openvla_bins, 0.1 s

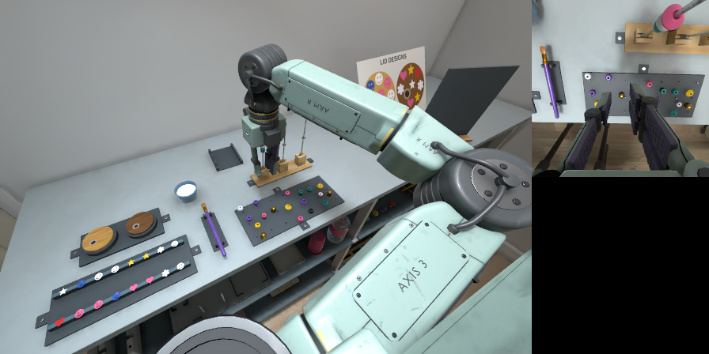R -4 -25 568, 0 70 72, 87 -35 34, 25. Base. Head -28 45. Camera 525, 0 -71 -71

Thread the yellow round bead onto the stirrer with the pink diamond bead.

125 146 125 128 118 118 54 128 128 128 128 128
